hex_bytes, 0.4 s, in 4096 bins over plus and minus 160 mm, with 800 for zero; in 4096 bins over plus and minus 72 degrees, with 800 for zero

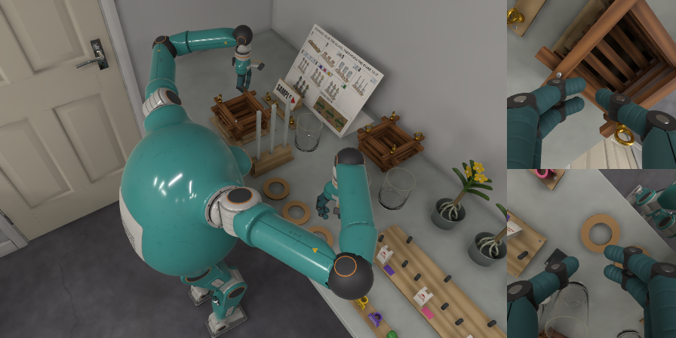R 245 971 619, 0 100 -1, -97 0 23, 25, tips 0 -22 146, 12 21 147, -12 20 146. L -33 1017 1245, -1 100 -1, -29 -1 -96, 10, tips 0 12 142, 12 -14 144, -12 -15 144. Base. Camera 1178, 1 78 63, 100 -1 0

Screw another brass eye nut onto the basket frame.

800800800800800800CCD800800800800800800800800800BD25318C08057F4AC0D1A80087382E8007AB82A8007B1828800800800
